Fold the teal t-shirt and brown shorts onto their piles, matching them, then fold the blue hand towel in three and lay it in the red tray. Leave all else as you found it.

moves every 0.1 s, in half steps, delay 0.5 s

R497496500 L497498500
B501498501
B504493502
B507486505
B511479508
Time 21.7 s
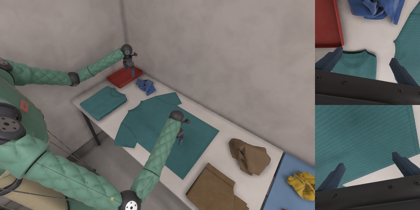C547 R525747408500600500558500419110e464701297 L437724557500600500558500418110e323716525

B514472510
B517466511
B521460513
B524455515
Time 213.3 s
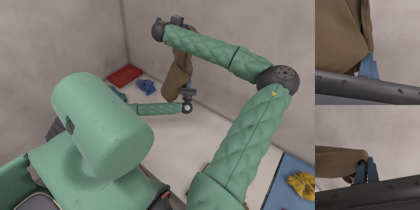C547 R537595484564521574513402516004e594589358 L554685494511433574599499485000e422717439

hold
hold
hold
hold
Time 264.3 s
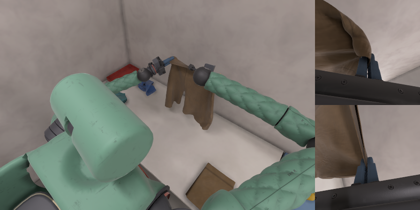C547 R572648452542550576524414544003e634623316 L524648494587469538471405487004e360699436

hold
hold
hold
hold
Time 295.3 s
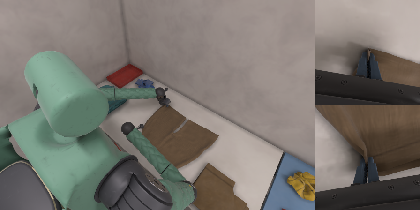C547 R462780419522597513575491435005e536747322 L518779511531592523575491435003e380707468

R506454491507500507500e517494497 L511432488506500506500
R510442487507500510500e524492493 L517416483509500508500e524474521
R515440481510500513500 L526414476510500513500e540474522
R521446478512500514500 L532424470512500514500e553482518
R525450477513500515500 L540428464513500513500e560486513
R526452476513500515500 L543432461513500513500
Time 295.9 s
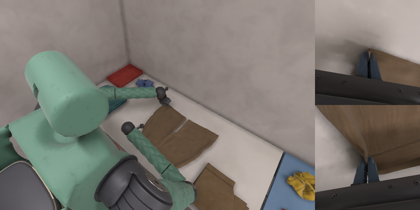C547 R463777419521597514575493435005e536747321 L519775511529592524575493435003e381706469

R531458471514500514500 L549438455512500514500
R532464470513500513500 L550446454512500514500
R535464467512500514500 L556450448512500514500
R535468467512500514500 L556456451513500513500
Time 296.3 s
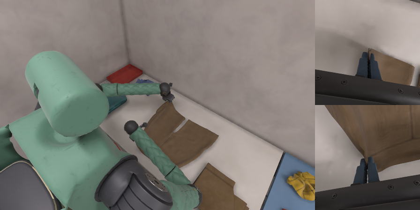C547 R466765416512597521575504434005e543746316 L524759506522593531575504434003e387700474

R536472465512500514500e546484436 L560462447513500513500e592490494
R539476465513500513500 L561468445512500511500e595488491
R540482464513500513500 L561474445510500513500
R539484463512500514500 L563478444510500513500
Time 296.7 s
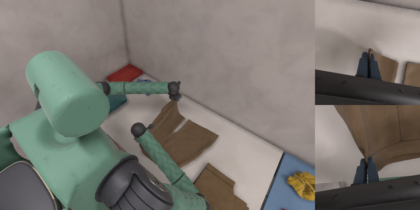C547 R473756410502595530574519436005e550745304 L534745497513591539574517435003e401698475

R539488463510500513500 L564482442512502511500
R539494463510500513500 L563490444512502511500
R539498463512500514500 L561498442512500511500e597492466
R540500464512500514500 L563500444512500511500e597488463
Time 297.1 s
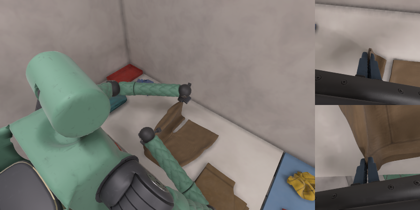C547 R481750403493592539572532438005e559743290 L547738486505588547572529437003e419696474

R540502464513500513500 L563504444512500511500e595492456
R538506464513498513500 L560508447512500511500e593496450
R536512465512498514500 L558516445512502511500e591496446
R535516467512500514500 L557526447512502511500e589498439
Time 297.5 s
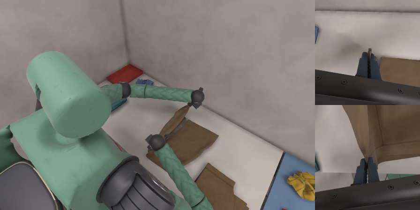C547 R490748395484587546568544441005e566738271 L561735474497584554569541440003e439695469

R533522468512500514500 L554534450513500513500e587498433
R532526470513500515500 L550536454513500513500
R531532471513500515500 L549544455513502513500
R528534474514500514500 L545550460513502513500
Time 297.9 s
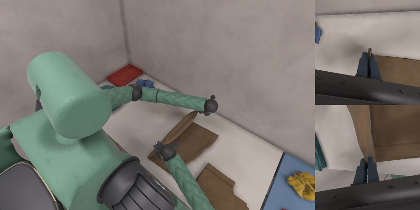C547 R499749387475581553563555446005e573729251 L575736462490579561565551444003e458693460

R522540477513500515500 L538556464513500513500
R519544480513500515500e521458473 L532564467512500511500
R515550484510500510500e518470487 L524574476507502507500
R510552487504500504500 L517576483504502504500
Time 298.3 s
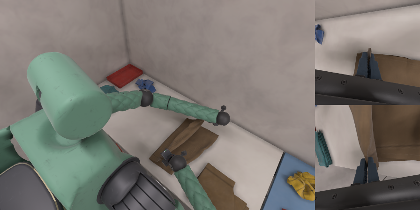C547 R508754380467573560556566451005e577717233 L588744451483571568559563449003e476693447

R503542494 L508558491
R499530499500500500500 L501542493
R496514499 L499520499
hold
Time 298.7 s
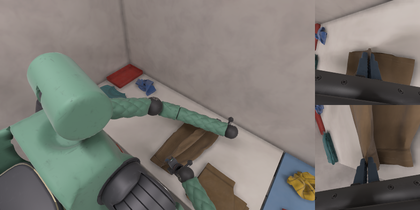C547 R514763375459562567548577458005e580708223 L598757443476563574552573456003e490695430

hold
L496496499
hold
hold
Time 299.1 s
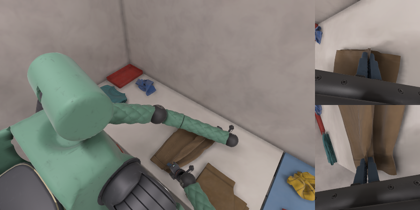C547 R516773373458560568547579460005e580708222 L601771440475561575550575457003e494699419

R494496500 L496496501
R492496503 L494496503
hold
hold
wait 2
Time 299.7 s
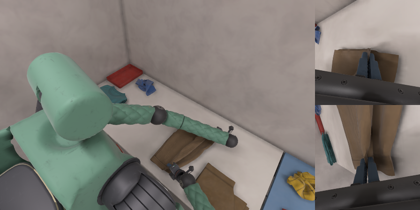C547 R516774373458560568547579460005e580708222 L601772440475561575550575456003e495699418

R500498497 L503498494
R506500494 L508502489
L507500490
R499498499500500500510 L500496494500500500510
R497496500500500500508
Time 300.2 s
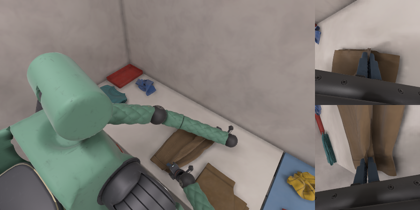C547 R515773374458560568547579460005e579709222 L600772440475561575550575456003e494699419

R497494500500500500521 L497496500500500500517
R499494499 L499494499
L500494497
hold
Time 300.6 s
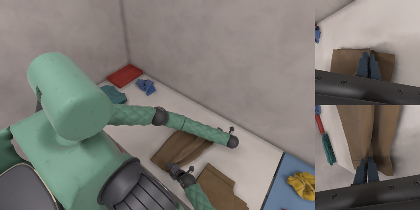C547 R516774373458560568547579460005e580707222 L602773439475561575550575457003e496699416

R499496496 L497494497499500499500
R505490489 L503488491496500496500e515488487
R511482480 L510480481494500492500
R519472471 L514468471490500487500
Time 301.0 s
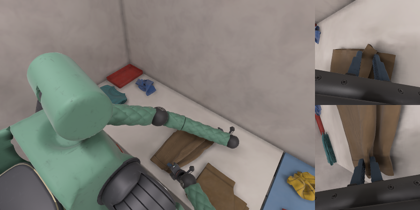C547 R516773373458560568547579459023e580707222 L602773439475561575550575457026e496699416

R522464466499500499500 L512460467486500483500
R517460474493500490500 L504454476484500482500
R508462486486500483500 L490456487484500482500
R506460491480500478500 L480456495483500480500
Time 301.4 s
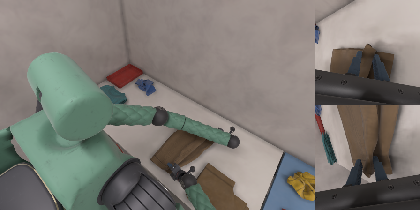C547 R517773371458560568547579460026e581705221 L603772438476562575551573455026e497698416

R504460493478500476500 L473456499483500480500
R504462496481500476500 L466456506483500480500e454508550
R504464496483500478500 L462460511484500482500
R501470496486500483500 L466470512490500487500
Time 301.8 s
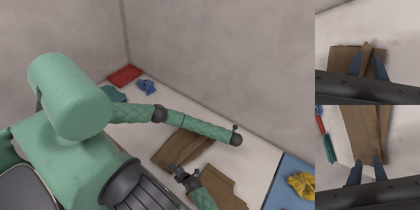C547 R522766365460563567549576458026e585696215 L606764432483571568559563449026e494698422

R500480497490500490500 L475480509494498492500
R499490496494500494500 L487488504
L496494501499500499500
hold
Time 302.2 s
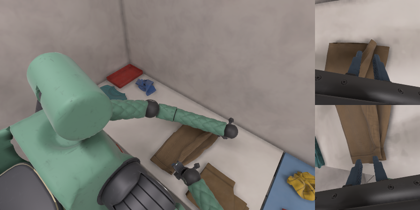C547 R524758364472578556560560447026e586697218 L601755431495581558567546442026e482700435

hold
R493498510497500494497 L480498503496500496497
R489498523491500489494 L463498506490500490500
R485498533484498482500e501552576 L448500511486500486496
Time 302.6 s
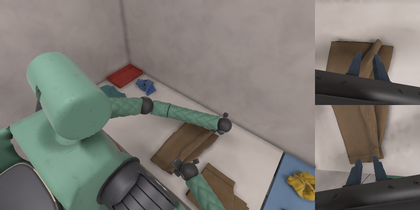C547 R525753363479584550565550443026e587699221 L596751433501584554570538440026e474702441

R486496537480500478495 L439500511481500482492
R486496537478500476500 L439502511480498481500e421530530
R488498536480500475496 L444502507480498481496
R491500533480500475500 L449500501480500481500
